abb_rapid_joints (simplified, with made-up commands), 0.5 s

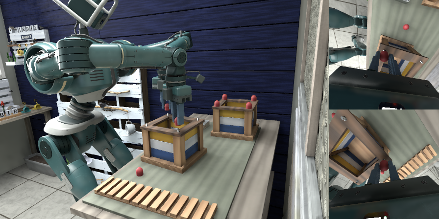R joints 99 24 -100 90 -82 84 -170, 483 -74 197, 0 0 -100, 82 -57 0, 24. L joints 105 32 -102 119 99 -80 172, 360 85 197, 0 0 -100, 100 -5 0, 24. Torso joints 293. Base. Camera 820 -773 451, -47 84 -27, 88 47 -6
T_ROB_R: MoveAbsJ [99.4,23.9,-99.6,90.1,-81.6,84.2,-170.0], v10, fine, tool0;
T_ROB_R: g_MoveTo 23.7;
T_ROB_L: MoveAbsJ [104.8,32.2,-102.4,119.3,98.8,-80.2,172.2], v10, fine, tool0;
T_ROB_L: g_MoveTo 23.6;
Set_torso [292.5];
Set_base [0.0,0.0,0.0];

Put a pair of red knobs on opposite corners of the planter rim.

T_ROB_R: MoveAbsJ [97.5,23.5,-100.7,89.7,-83.2,82.3,-169.9], v50, fine, tool0;
T_ROB_R: g_MoveTo 14.4;
T_ROB_L: MoveAbsJ [107.8,30.7,-109.7,119.4,98.7,-73.8,172.0], v60, fine, tool0;
T_ROB_L: g_MoveTo 15.1;
Set_torso [291.1];
Set_base [0.1,0.0,0.0];
